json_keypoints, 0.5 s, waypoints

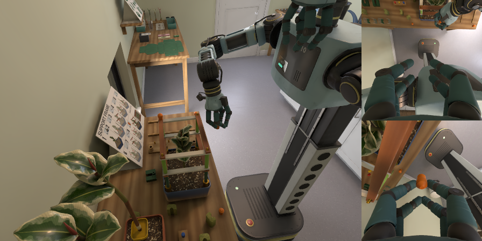R 364 36 312, -21 26 -94, -79 -61 1, 15, tips 18 -15 130, 19 15 131, -19 5 127, -19 -5 127. L 224 140 654, 0 0 -100, 0 -100 0, 30, tips 19 23 131, 19 -23 131, -19 -23 131, -19 23 131. Base. Camera 564 592 834, -6 -76 -65, -99 12 -6
{"right": {"points": [389.2, 4.8, 425.1, 377.6, 46.8, 312.0, 350.2, 25.8, 312.3], "thumb": [18.2, -15.2, 130.0], "index": [18.6, 15.5, 130.7], "middle": [-18.6, 4.7, 127.3], "ring": [-18.6, -5.1, 127.3]}, "left": {"points": [224.5, 140.2, 773.8, 224.4, 115.5, 653.7, 224.4, 165.5, 653.8], "thumb": [18.6, 23.1, 131.0], "index": [18.6, -23.1, 131.4], "middle": [-18.6, -23.1, 131.4], "ring": [-18.6, 23.1, 131.4]}, "base": [0.0, 0.0, 0.000]}

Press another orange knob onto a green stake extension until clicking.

{"right": {"points": [434.0, 110.0, 469.1, 422.3, 150.1, 356.1, 404.9, 139.9, 356.1], "thumb": [18.3, 9.3, 117.6], "index": [18.6, -21.5, 106.8], "middle": [-18.6, -20.9, 109.1], "ring": [-18.6, 20.2, 109.7]}, "left": {"points": [224.7, 142.3, 773.8, 224.6, 117.9, 653.7, 224.6, 167.0, 653.8], "thumb": [18.6, 23.1, 130.3], "index": [18.6, -22.8, 131.5], "middle": [-18.6, -22.9, 131.5], "ring": [-18.6, 22.9, 131.5]}, "base": [0.2, 0.0, 0.000]}
